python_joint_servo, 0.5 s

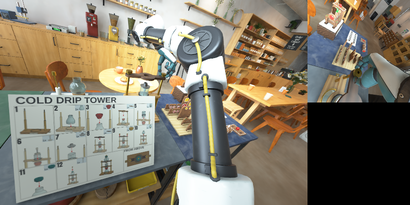R joints -14 142 57 115 -105 115, 434 -636 1069, 0 1 -100, -75 -66 0, 22, tips 13 27 124, 24 65 125, 6 65 125, -10 42 56, -22 42 51. Torso joints 138. Base. Head -57 23. Camera 180 -83 1239, 37 -77 -51, -81 -54 23
arm.servo_j([-0.237, 2.477, 1.001, 1.998, -1.835, 2.014])
arm.gripper.move(0.022)
arm.move_thumb(0.013, 0.027, 0.124)
arm.move_index(0.024, 0.065, 0.125)
arm.move_middle(0.006, 0.065, 0.125)
arm.move_ring(-0.010, 0.042, 0.056)
arm.move_little(-0.022, 0.042, 0.051)
torso.move(0.138)
base.move(0.000, 0.000, 0.000)
head.move(-1.000, 0.398)

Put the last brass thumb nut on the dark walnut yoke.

arm.servo_j([-0.391, 2.512, 0.768, 2.087, -1.940, 2.039])
arm.gripper.move(0.030)
arm.move_thumb(0.012, 0.023, 0.124)
arm.move_index(0.025, 0.070, 0.125)
arm.move_middle(0.006, 0.070, 0.126)
arm.move_ring(-0.011, 0.043, 0.056)
head.move(-0.998, 0.399)
